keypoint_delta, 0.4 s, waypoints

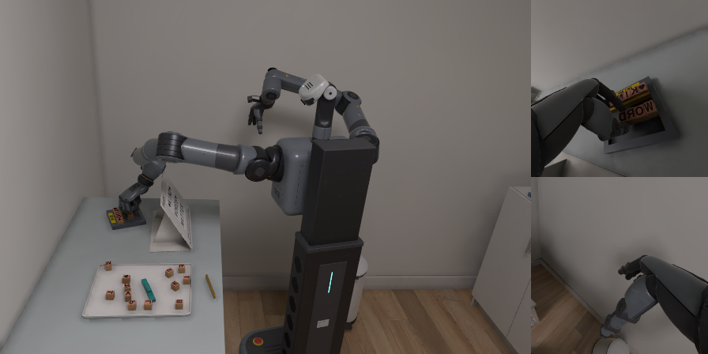R 12 628 1856, 0 100 0, -32 0 95, 96, tips 17 -13 122, 29 106 123, 6 107 125, -18 107 121. L -464 927 1550, -1 100 0, 75 1 66, 9, tips 16 -28 124, 25 -63 125, 6 -44 64, -14 -42 56. Base. Camera 959, 4 42 91, 100 -8 0

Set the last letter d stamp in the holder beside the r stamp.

R500500500 L500495500505500505495500495t500506500i500494500m500501504r500501504 B500500500
